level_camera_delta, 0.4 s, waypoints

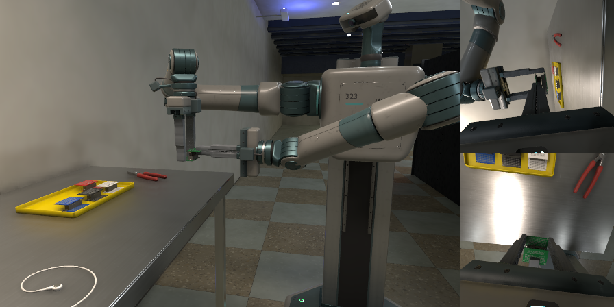R -127 157 906, 0 100 1, 26 -1 96, 59. L -83 141 894, -97 0 25, 0 100 0, 1. Camera 274, 0 17 99, 100 0 0

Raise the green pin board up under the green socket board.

R500500500500500500488 L501504500
